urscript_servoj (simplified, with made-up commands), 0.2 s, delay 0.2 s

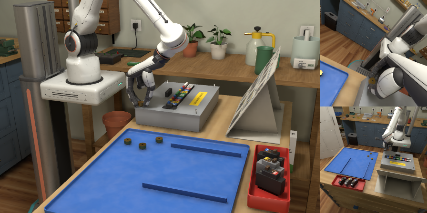R joints 17 23 109 -39 103 141, 408 -157 95, -1 -1 -100, -99 13 1, 17, tips 20 47 176, 33 84 178, 8 85 177, -15 60 80, -31 59 72. Torso joints 578. Base. Camera 950 -1406 599, -32 87 -36, 94 34 -2
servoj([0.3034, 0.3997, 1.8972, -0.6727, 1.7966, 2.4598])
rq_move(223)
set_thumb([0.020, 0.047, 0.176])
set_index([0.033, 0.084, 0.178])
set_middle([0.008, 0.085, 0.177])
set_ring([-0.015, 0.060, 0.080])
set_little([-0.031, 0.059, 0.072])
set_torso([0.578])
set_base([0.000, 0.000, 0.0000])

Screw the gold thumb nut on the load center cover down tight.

servoj([0.5033, 0.4156, 1.8727, -0.3269, 1.7764, 2.8793])
rq_move(251)
set_thumb([0.022, 0.052, 0.175])
set_index([0.032, 0.081, 0.177])
set_middle([0.008, 0.084, 0.176])
set_ring([-0.015, 0.061, 0.079])
set_little([-0.030, 0.059, 0.073])
